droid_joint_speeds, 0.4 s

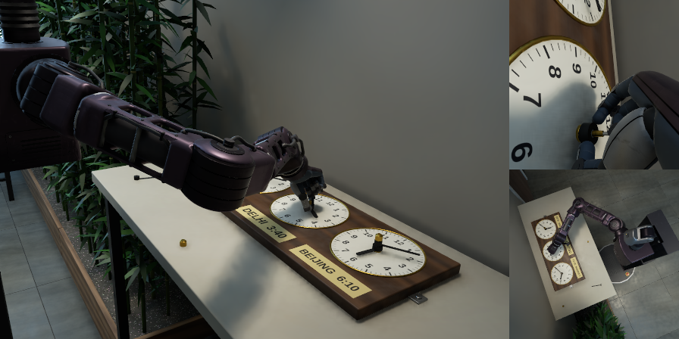R joints 61 63 -74 105 46 -48 4, 549 -261 28, 29 -33 -90, 75 66 0, 11, tips 15 22 91, 15 56 92, 5 37 56, -9 35 49, -18 34 45. Torso joints 642. Base. Camera -82 -966 474, 52 77 -36, 84 -55 3

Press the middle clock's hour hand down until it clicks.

[0.11, 0.03, 0.02, -0.20, 0.73, 0.09, -0.40, 0.86, 0.000, 0.000, 0.000, 0.000, 0.000, 0.000, 0.000, -0.001, 0.006, -0.001, 0.000, 0.007, -0.001, 0.001, 0.007, 0.000, 0.000, 0.000, 0.000]
